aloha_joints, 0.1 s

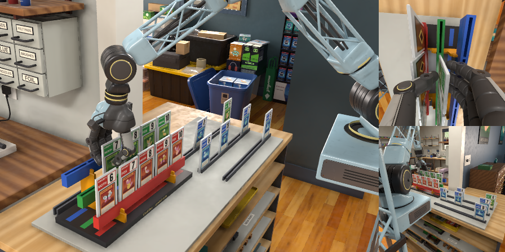R joints -29 42 10 85 -15 50 50, 708 437 199, 11 -2 -99, 99 -8 11, 13, tips 0 -20 175, 30 17 178, 0 17 178, -30 17 178. Torso joints 583. Base. Camera 92 1245 743, 39 -83 -40, -89 -45 5
[-0.507, 0.736, 0.174, 1.485, -0.255, 0.865, 0.875, 0.09, 0.000, -0.020, 0.175, 0.030, 0.017, 0.178, 0.000, 0.017, 0.178, -0.030, 0.017, 0.178, 0.583, 0.000, 0.000, 0.000]

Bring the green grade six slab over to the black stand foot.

[-0.506, 0.723, 0.176, 1.480, -0.252, 0.882, 0.872, 0.13, 0.000, -0.024, 0.175, 0.030, 0.021, 0.178, 0.000, 0.022, 0.178, -0.030, 0.021, 0.178, 0.583, 0.000, 0.000, 0.000]
